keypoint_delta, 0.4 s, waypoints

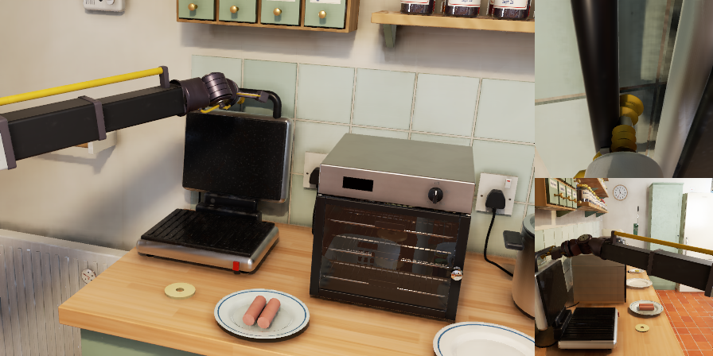R -58 287 1593, 28 25 93, 16 94 -31, 40. Camera 638, 1 30 95, 100 -4 0

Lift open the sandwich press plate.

R505510514499500501499500500
